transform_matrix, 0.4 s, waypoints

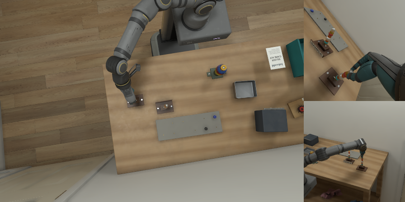R 456 -395 134, 0 0 -100, 99 12 0, 4, tips 13 28 106, 13 51 107, 6 38 58. Base. Camera 579 -324 1011, -11 2 -99, 16 99 0
matrix: -0.116 0.993 -0.003 0.456 0.993 0.116 -0.001 -0.395 0.000 -0.003 -1.000 0.134; gripper: 0.004; thumb: 0.013 0.028 0.106; index: 0.013 0.051 0.107; middle: 0.006 0.038 0.058
base: 0.000 0.000 0.000

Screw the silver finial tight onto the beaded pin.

matrix: -0.116 0.993 -0.003 0.456 0.993 0.116 -0.001 -0.395 -0.001 -0.004 -1.000 0.134; gripper: 0.008; thumb: 0.005 0.026 0.105; index: 0.020 0.052 0.106
